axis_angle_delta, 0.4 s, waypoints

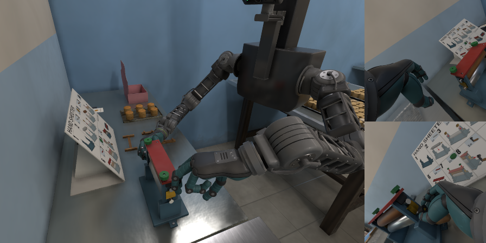R 654 -68 91, 37 91 -18, 93 -38 0, 19, tips 15 30 124, 24 63 125, 6 64 125, -10 41 65. L 732 269 245, 27 -22 -94, -73 59 -35, 50, tips 15 -14 124, 24 -79 125, 6 -80 125, -10 -41 65. Base. Camera 949 498 588, -54 -69 -48, -80 61 3

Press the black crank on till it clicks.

right position: -0.1 -0.4 0.0; gripper: 0.1; thumb: 0.2 2.2 -0.7; index: -0.2 -1.1 -0.3; middle: -0.1 -1.0 -0.3; ring: 0.0 0.0 -0.5
left position: 0.0 0.0 0.0; gripper: 5.0; thumb: 0.0 0.1 0.0; index: 0.0 0.0 0.0; middle: 0.0 0.0 0.0; ring: 0.0 0.0 -0.1
base: 0.0 0.0 0.0
